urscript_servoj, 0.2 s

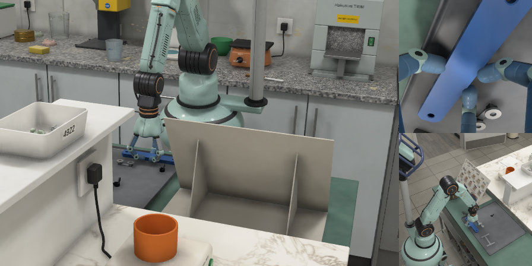R joints 4 23 124 1 26 -6, 376 -28 7, -1 0 -100, 100 1 -1, 32, tips 0 -31 134, 15 14 130, -15 14 130. Torso joints 271. Base. Camera 1974 621 741, -90 -27 -35, -30 95 3
servoj([0.0693, 0.4048, 2.1623, 0.0202, 0.4453, -0.0984])
rq_move(198)
set_thumb([0.000, -0.031, 0.134])
set_index([0.015, 0.014, 0.130])
set_middle([-0.015, 0.014, 0.130])
set_torso([0.271])
set_base([0.000, 0.000, 0.0000])

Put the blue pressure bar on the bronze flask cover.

servoj([0.0699, 0.3853, 2.1718, 0.0220, 0.4446, -0.1001])
rq_move(225)
set_thumb([0.000, -0.012, 0.123])
set_index([0.009, -0.001, 0.122])
set_middle([-0.010, -0.001, 0.122])
